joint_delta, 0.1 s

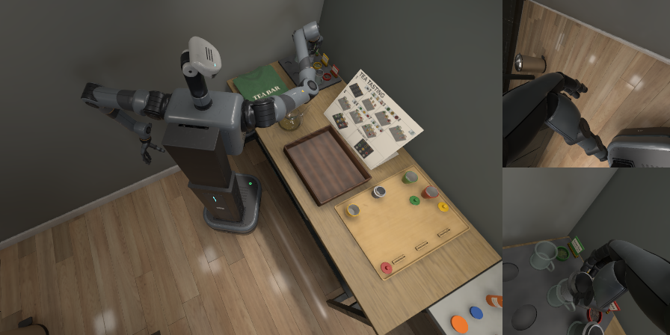R joints 52 49 -34 63 39 -70 41, 746 -427 1007, -3 -2 -100, 91 -42 -2, 38, tips 17 18 124, 26 72 125, 6 74 125, -14 43 56. L joints 16 95 -94 94 -94 34 -64, 97 473 683, -15 -50 -85, 44 -80 40, 96, tips 17 13 122, 29 -106 123, 6 -107 125, -18 -107 121. Torso joints 691. Base. Camera -492 -292 2000, 40 10 -91, 15 -99 -4

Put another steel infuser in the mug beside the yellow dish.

R493498496503487512508485t501515498i499493499m500489497r500499500 L500500500501499500501500 B500500500
